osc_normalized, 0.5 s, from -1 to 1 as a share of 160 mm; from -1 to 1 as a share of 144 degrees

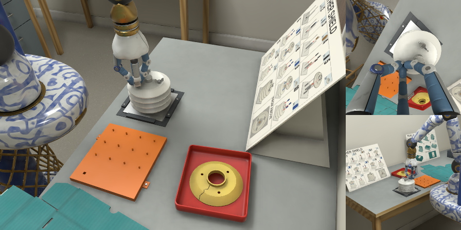R 381 116 104, 0 0 -100, 99 10 0, 3, tips 0 -11 146, 9 5 145, -7 2 144. Base. Camera 729 -473 614, -28 67 -69, 94 34 -6

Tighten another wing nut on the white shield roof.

[-0.004, 0.013, -0.001, 0.000, 0.000, -0.437, 0.99, 0.000, 0.007, -0.006, -0.013, -0.008, -0.007, 0.008, -0.007, -0.007, 0.000, 0.000, 0.000]
